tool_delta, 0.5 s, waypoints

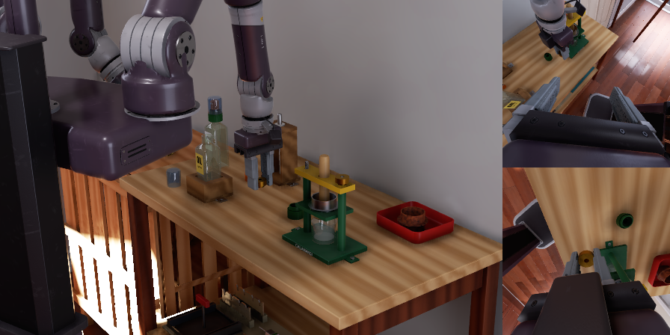R -1 686 1707, 2 100 3, 83 -3 56, 28. L -206 527 1673, 64 73 -23, -40 7 -91, 94. Base. Camera 813, -1 36 93, 100 3 0

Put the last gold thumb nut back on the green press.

R466536429501500384472 L500500500500500500500 B500500500
